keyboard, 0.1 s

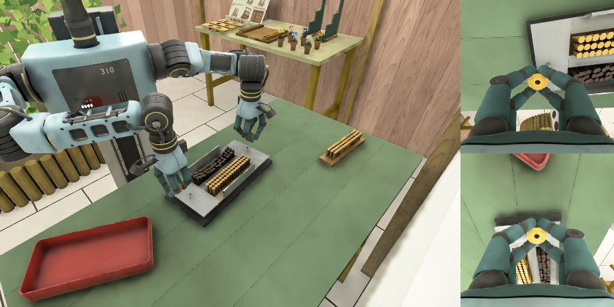R -158 501 468, 1 100 0, -71 1 71, 2, tips 19 -9 131, 19 9 131, -19 9 131, -19 -10 131. L 48 500 687, -1 100 0, -75 0 -67, 2, tips 19 9 131, 19 -9 131, -19 -8 131, -19 9 131. Base. Camera 582, -2 64 77, 100 3 0

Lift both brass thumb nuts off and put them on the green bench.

R> a16 f1 s1 e11 x1 L> d5 f2 w12 e8 x1
